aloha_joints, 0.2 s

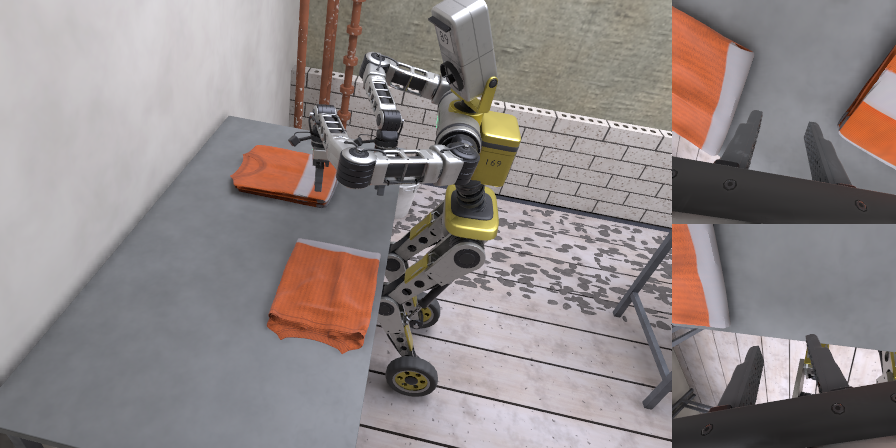R joints 101 -2 -95 111 -85 65 100, 243 137 946, -5 28 -96, 21 -94 -28, 45. L joints 96 35 -95 102 91 -104 -101, 426 179 945, -5 28 -96, 21 -94 -29, 45. Torso joints 377. Base. Camera 220 1356 1778, 9 -77 -63, -98 -20 10
[1.674, 0.611, -1.654, 1.778, 1.583, -1.812, -1.768, 0.41, 1.762, -0.031, -1.651, 1.941, -1.484, 1.141, 1.752, 0.41, 0.377, 0.000, 0.000, 0.000]

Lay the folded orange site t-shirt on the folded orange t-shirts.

[1.730, 0.577, -1.789, 1.783, 1.569, -1.810, -1.788, 0.41, 1.710, -0.037, -1.681, 1.953, -1.610, 1.023, 1.844, 0.41, 0.377, 0.000, 0.000, 0.000]
